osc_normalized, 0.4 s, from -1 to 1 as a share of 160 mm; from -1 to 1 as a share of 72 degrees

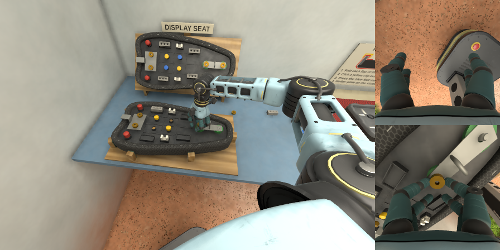R 500 -299 903, -2 8 -100, -99 -15 0, 23, tips 18 -20 131, 19 19 131, -19 17 130, -19 -17 130. L 64 318 485, 0 0 -100, 48 -88 0, 112, tips 19 66 131, 19 -66 131, -19 -66 131, -19 66 131. Base. Head -29 50. Camera 120 -37 1453, 56 -31 -77, -48 -88 0

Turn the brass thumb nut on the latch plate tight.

[0.076, -0.029, -0.001, -0.002, -0.004, -0.625, 0.92, -0.001, 0.142, -0.071, 0.000, -0.195, -0.130, 0.000, -0.181, -0.107, 0.000, 0.183, -0.114, 0.000, 0.000, 0.000, 0.000, 0.000, 0.000, -1.00, 0.000, 0.000, 0.000, 0.000, 0.000, 0.000, 0.000, 0.000, 0.000, 0.000, 0.000, 0.000, 0.000, 0.000, 0.000, 0.000, 0.000]
